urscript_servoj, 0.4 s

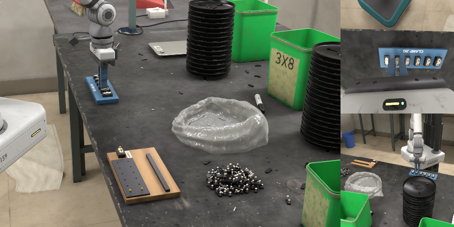R joints -57 16 126 0 38 15, 279 340 808, 0 0 -100, -67 74 0, 9. Torso joints 356. Camera 919 -1003 1385, -27 87 -42, 95 31 3
servoj([-0.9987, 0.2821, 2.1954, 0.0038, 0.6685, 0.2574])
rq_move(233)
set_torso([0.356])

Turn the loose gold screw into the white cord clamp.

servoj([-1.0022, 0.2833, 2.1960, -0.0059, 0.6666, -0.7004])
